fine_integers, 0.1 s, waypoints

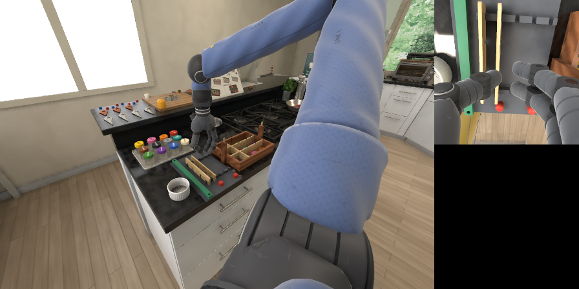R 484 -610 117, 0 -1 -100, -32 -95 1, 12, tips 0 -18 176, 15 17 178, -15 17 178. Base. Head -59 31. Camera 100 -85 544, 44 -73 -52, -86 -52 0
48384,-60966,11703,30929,-5135,92,1216,0,-1797,17632,1517,1677,17802,-1517,1661,17799,0,0,0,-10274,5435

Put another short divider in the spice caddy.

48701,-60029,9561,31063,-5156,175,1146,0,-1795,17631,1517,1628,17799,-1517,1612,17796,19,57,3,-10241,5449
